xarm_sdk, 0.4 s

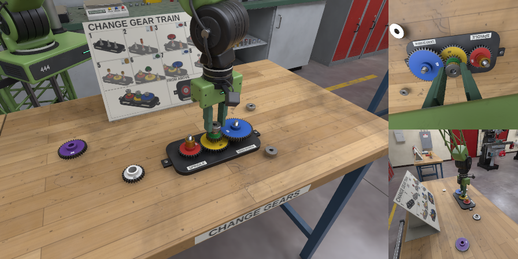R 876 -101 921, 0 0 -100, -51 -86 0, 30. Base. Camera 1047 -540 1279, -37 70 -61, 89 45 -2
arm.set_servo_cartesian([876.5, -100.5, 920.8, 179.9, 0.2, -30.5])
arm.set_gripper_position(247)
base.move(0.0, 0.0, 0.0)

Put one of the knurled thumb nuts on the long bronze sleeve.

arm.set_servo_cartesian([877.5, -100.6, 919.8, 180.0, -0.1, -68.7])
arm.set_gripper_position(6)
base.move(-0.2, -0.2, 0.0)
